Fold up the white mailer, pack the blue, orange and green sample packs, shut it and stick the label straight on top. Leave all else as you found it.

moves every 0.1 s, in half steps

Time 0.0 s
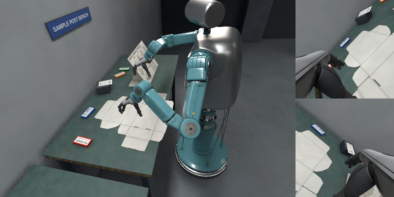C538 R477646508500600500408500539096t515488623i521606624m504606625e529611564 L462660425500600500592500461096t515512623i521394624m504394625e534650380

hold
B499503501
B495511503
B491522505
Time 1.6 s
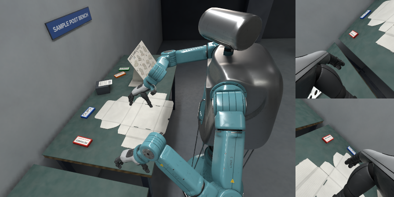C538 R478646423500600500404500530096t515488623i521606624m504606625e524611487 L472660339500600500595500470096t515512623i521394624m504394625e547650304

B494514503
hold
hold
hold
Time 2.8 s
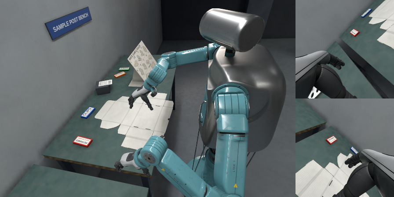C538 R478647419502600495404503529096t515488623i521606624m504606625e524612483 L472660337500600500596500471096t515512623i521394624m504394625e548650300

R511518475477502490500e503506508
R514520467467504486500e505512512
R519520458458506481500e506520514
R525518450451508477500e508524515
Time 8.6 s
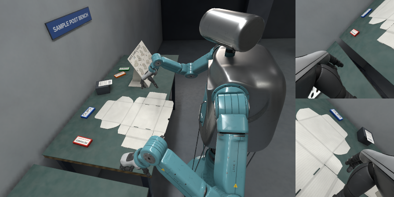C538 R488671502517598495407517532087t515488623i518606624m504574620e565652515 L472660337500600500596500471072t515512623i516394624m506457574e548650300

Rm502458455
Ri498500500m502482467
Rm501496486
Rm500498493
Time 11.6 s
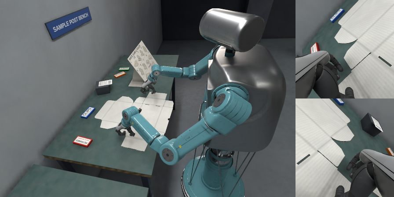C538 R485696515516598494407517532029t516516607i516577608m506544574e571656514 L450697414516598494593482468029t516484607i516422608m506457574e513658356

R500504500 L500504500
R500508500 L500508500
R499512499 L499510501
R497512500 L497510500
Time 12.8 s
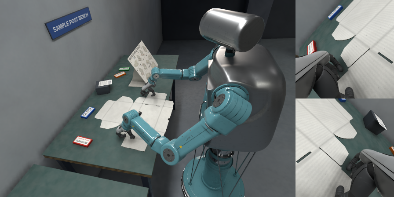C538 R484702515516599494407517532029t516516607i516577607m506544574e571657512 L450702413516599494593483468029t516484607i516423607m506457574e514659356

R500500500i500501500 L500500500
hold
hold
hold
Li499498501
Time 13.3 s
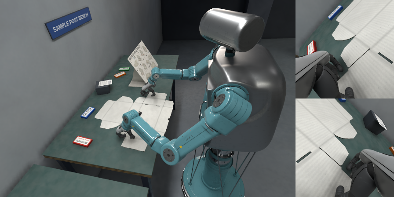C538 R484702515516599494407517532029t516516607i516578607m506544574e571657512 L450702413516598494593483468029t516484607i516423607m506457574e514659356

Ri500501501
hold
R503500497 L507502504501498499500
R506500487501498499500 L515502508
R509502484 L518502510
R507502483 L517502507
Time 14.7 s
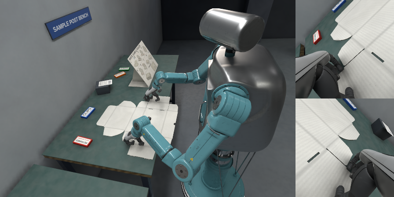C538 R492702496516599495405517527030t516516607i516578607m506544574e578662508 L465702398516599496595483474030t516484607i516422607m506457574e526665339

R522502448 L536502444500496497500
R519504455499496499500 L530502454500496497500
R512504465499496499500 L523502465
R510502474499496499500 L518500473500498500500
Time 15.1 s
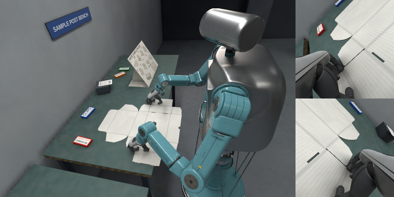C538 R496702487516599496404517524029t516516607i516578607m506544574e579664505 L471702388517598496596483476029t516484607i516422607m506457574e533665330

R501492487i500499501 L505494483
R489478501 L488482489
R479460503500498500500 L479466500
R483448493500496503500 L478454510
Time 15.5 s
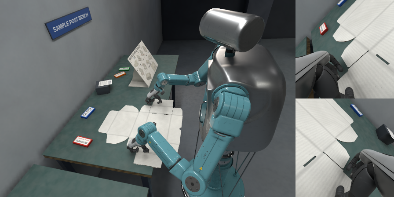C538 R494698486517598496404517523029t516516607i516577608m506544574e577664505 L470699386517598496596483477029t516484607i516422608m506457574e532664328

R497454470500490508500i500501500 L470452522499500499500
R517474451498482514500 L456460531
R530492439497476519500 L440470537500500497500
R533496436498474523500 L432476541500500497500
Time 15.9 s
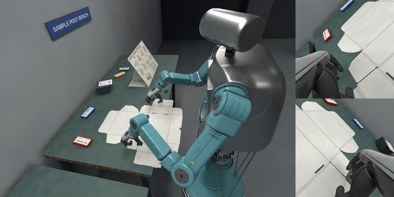C538 R496691477508600497401508511029t516516607i516578608m506544574e579665505 L461690392518598496596481477029t516484607i516422608m506457574e522661337

R533496433498472523500 L427480542500500497500
R534498431498472520500 L427482542500500497500
R536498433498472520500 L427480542499500499500
R534498434497472521500 L427480542499500499500
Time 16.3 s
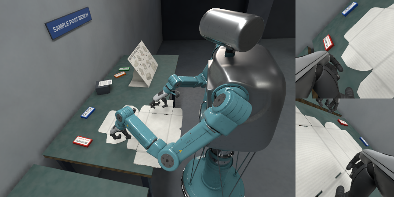C538 R503690462492600496401492491029t516516607i516578608m506544574e589667504 L446686401521598495595478477029t516484607i516422608m506457574e509654350

R534498434497472521500 L426480541
R534498434497474521500 L426482541501500499500
R534498434497474521500 L426482541500500497500
R534498434497472521500 L427482542
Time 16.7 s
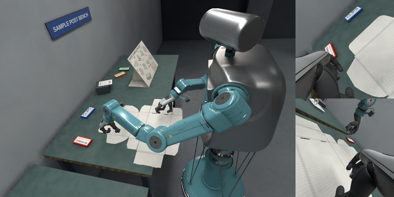C538 R510690448478597492407476472029t516516607i516578608m506544574e598668503 L430682410524597495594475477029t516484607i516422608m506457574e499641364

R524498455497480516500 L449486530
R512498481499492507500 L478494513
hold
hold
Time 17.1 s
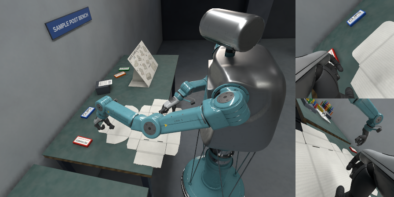C538 R513689442472595489412469464029t516516607i516578608m506544574e601668503 L424680414524597494594475477029t516484607i516422608m506457574e496632371

hold
hold
hold
R499502501
hold
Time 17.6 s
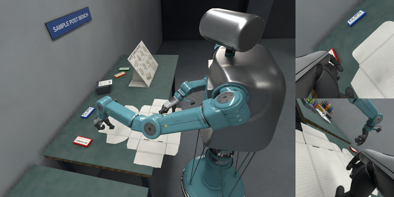C538 R513689442472595488412469464029t516516607i516578608m506544574e601668503 L424680414523597495594476477029t516484607i516422608m506457574e496633371

hold
hold
Rt501498502i500504501m500500502
Rt502487510i500517506m499504513
Rt502472512i502532505m498532537
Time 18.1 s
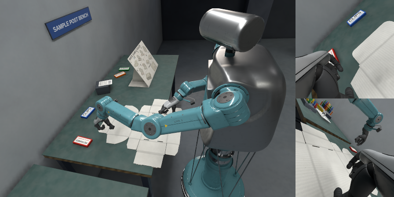C538 R512689442472595488412469464044t517509614i516590613m505545584e601668503 L424680414523597495594476477029t516484607i516422608m506457574e496633371

Rt500459503i504540499m498564537
Rt497461490i505533493m499577517
Ri504519493m500552498
Rt499490491m500524493
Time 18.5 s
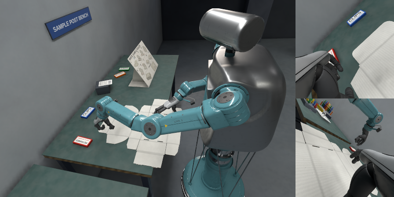C538 R512689442472595488412469464096t515465609i521629607m504623611e601668503 L424680414523597495594476477029t516484607i516422608m506457574e496633371

Rt500497496m500510495
hold
R501512501500498500500
R502530504
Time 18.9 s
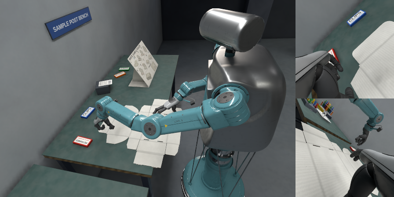C538 R513691443472595488412470463096t515464606i521630607m504630608e601668503 L424680414523597495594476477029t516484607i516422608m506457574e496633371

R502538504
R503536503 L503500500
R501532501
R500530500
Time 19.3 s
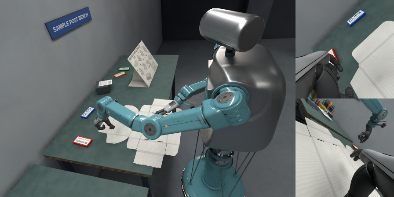C538 R513699443472595488412470463096t516463606i521630607m504630608e604668503 L424680414523597495594476477029t516484607i516422608m506457574e496633371

R500528500 L501500501500498500500
R500526500
R500520500 L501512501
L499530501
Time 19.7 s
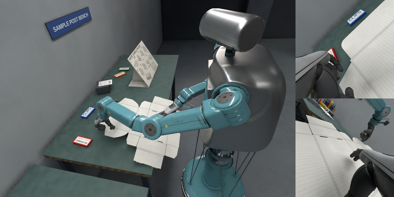C538 R513703443472595488412470463096t515463606i521630607m504630608e605668502 L424681414523597495595476478029t516484607i516422608m506457574e496634371

L497540500
L497540500
L507530498
Rt500501500 L517516496
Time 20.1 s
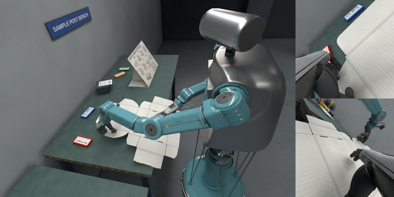C538 R513703443472595488412470463096t515463606i521630607m504630608e605668502 L425689414524597495594476478029t516484607i516422608m506457574e497635372

L522504493
L525500493
R504500501501506493500t500501501e496502496 L521498495
R513496501505516480500
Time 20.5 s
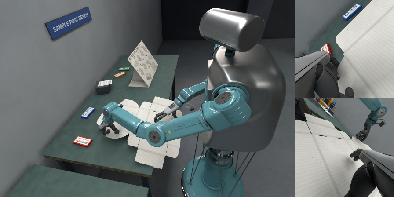C538 R514703443476597490410474466096t515464606i521630607m504630608e605668502 L429689412523597495595476478030t516484607i516422608m506457574e500641367

R514494499507522474500 L504498501
R516494501507524471500 L501496501
R516494501508524470500t500499500
R516494501508524470500 L500498500
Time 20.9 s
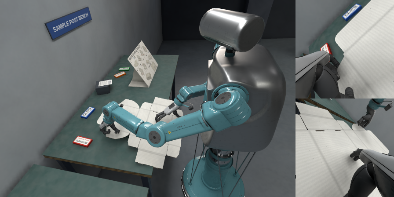C538 R517702444493600497402493479096t515464606i521630607m504631607e601672493 L430689412524597495595476478030t516484607i516422608m506457574e500642367

R514500502507520474500 L500498500
R511506502506516478500m500498502 L500496500
R509516502505510486500 L500496500
R506528502502504491500m498495504 L500496500i500500499
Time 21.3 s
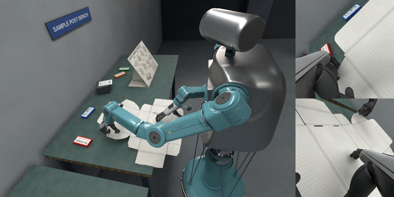C538 R520702443506600501401506491096t515463606i522630606m506635605e597674487 L430688412524597495595476478030t516484607i516422608m506457574e500642367

R504528504m497493505
R504524504m497492506
Rm497490507
Ri500498502m497489508
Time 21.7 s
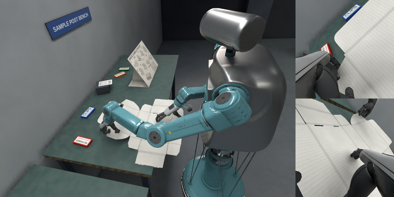C538 R520703443503600500400503491096t515463606i521631606m506635605e599674487 L430688412524597495595476478030t516484607i516422607m506457574e500642367

Rm496488508 L500498500i500501500
Rm496488508 L511472497499506499500
Rm496487508 L524438492498514496500
Rm496486508 L539418486498518493500e491494465
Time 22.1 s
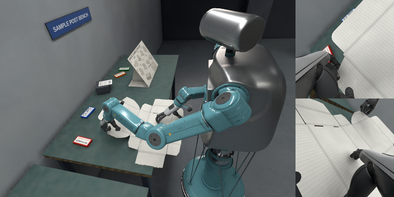C538 R520703443503600500400503490096t515463606i521630607m505634606e599674487 L434679411525597493593474472030t516484607i516421608m506457574e500642365

Rm496485508 L549416484498520493500
Rm496485509 L556420483497522492500i500502499
Rm496484509 L561426479497524492500
Rm496483509 L568434478497524492500
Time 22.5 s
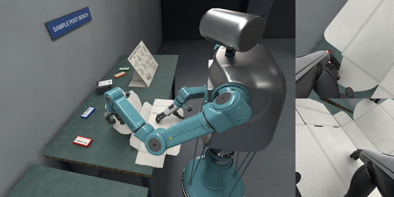C538 R519703443503600500401503490096t515463606i521629607m505634606e599674487 L446663407527595487586470458030t516484607i516422607m506457574e499641358

L577442477497524492500e498496463
Rm496482509 L582452477497524492500e491484447
L586460475495524490500e489476437
Ri501500500m496481510 L589470475495524490500i500502500e492474434
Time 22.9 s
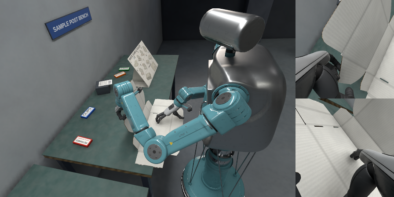C538 R519703443503600500401503490096t515463606i521629608m505633606e599674487 L464653401528594479576465445030t516484607i516422607m506457574e498639347

Rm496480510 L592480475494524492500e496472432
L595492475494522492500e500470433
Rm496480510 L596502473495522490500e503468433
Ri501500499m496479509 L588510477495522490500e505470440
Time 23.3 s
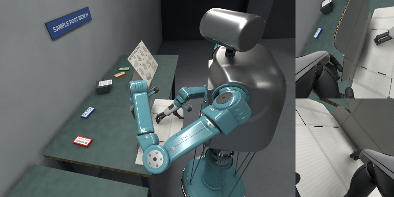C538 R519703443502600500401502490096t515463606i521629607m504633607e599674487 L484652395527592471564460435029t516484607i516422607m506457574e498633333

L577518480497520492500e506472449
L566522483495518493500e506472457
Ri500501500m496478510 L560526484495516493500e506472463
L556530485497514495500e505474467
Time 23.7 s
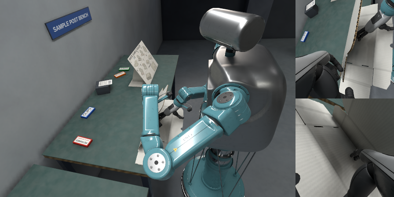C538 R519703443502600500401502490096t515463606i522630607m504632607e599673487 L498656391526590464554455428029t516484607i516423607m506457574e499627323

L552532487498514496500e507482471
Ri499500500m497477510 L538526491497510497500e506494484
L517512496
L480490501501494499500i500499500
